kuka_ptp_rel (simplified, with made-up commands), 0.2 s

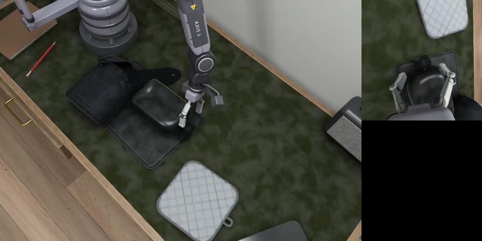R joints -4 54 105 -65 20 -126, 480 -29 89, 22 -30 -93, 17 -93 34, 73. Camera 785 -358 945, -33 31 -89, 64 77 3

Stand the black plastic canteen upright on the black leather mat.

PTP_REL {A1 0.57, A2 1.78, A3 -1.12, A4 -1.98, A5 -0.42, A6 1.58}
GRIP(64.5)
